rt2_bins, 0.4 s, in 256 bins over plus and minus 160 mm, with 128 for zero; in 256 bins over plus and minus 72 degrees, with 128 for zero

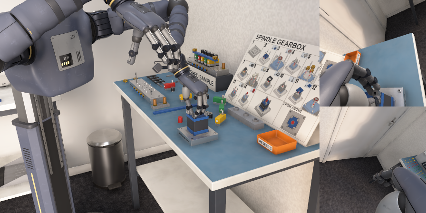R 559 -182 384, 0 0 -100, 100 0 0, 96, tips 15 -12 123, 21 106 124, 4 106 125, -13 107 122, -28 104 102. L 503 162 110, -1 0 -100, -99 14 1, 7, tips 14 -36 124, 24 -58 125, 6 -58 125, -10 -43 56, -22 -41 51. Base. Camera 939 -806 575, -47 80 -38, 87 49 -5

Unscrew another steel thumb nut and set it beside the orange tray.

0 128 128 128 128 128 128 0 128 128 128 128 128 128 128 128 128 128 128 128 128 128 128 129 128 129 128 127 211 255 128 128 128 128 128 128 128 128 128 128 128 128 128 128 128 128 128 128
